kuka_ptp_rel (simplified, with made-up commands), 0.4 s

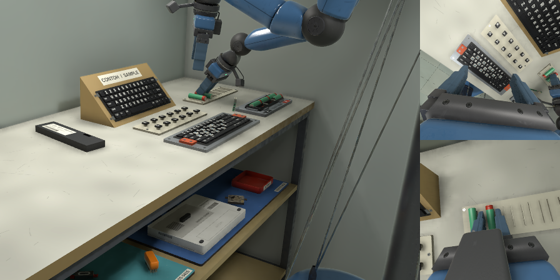R joints 1 15 56 -6 -35 10, 629 -236 30, 59 -7 -81, -12 -99 -1, 25. L joints -11 9 103 1 -106 -143, 502 132 205, 12 -4 -99, 43 -90 9, 94. Torso joints 845. Base. Camera -15 1369 443, 33 -89 -32, -93 -37 7

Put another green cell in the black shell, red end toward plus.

R: PTP_REL {A1 -0.20, A2 -0.25, A3 1.08, A4 -1.05, A5 -0.96, A6 1.76}
R: GRIP(11.0)
